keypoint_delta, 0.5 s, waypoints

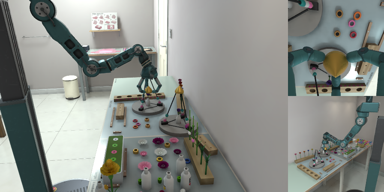R 11 444 1191, -5 100 1, -93 -5 36, 44, tips 0 -31 136, 26 15 136, -26 15 136. Base. Camera 620, -1 36 93, 100 3 0

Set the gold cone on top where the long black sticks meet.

R499431604488498507524501495t500505498i494497497m506497497 B500500500
